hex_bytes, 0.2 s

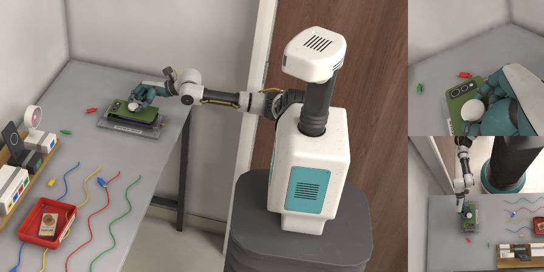R -156 1293 1636, -63 62 -47, -59 0 81, 19, tips 15 23 124, 15 70 125, 6 45 63, -10 43 56, -22 42 51. Base. Camera 2230, 5 65 76, 100 -7 0

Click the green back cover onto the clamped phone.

800800800800800800F3F7FD77E8287E887B82F800800800800800800800800800800800800
